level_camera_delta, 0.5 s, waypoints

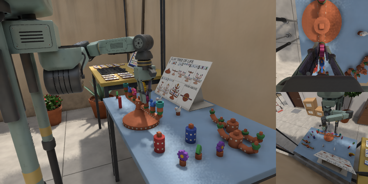R 23 262 764, 1 100 -1, 90 0 43, 17. Base. Camera 408, -1 29 96, 100 5 0

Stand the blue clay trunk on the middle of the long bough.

R500494500500500500514 B500500500
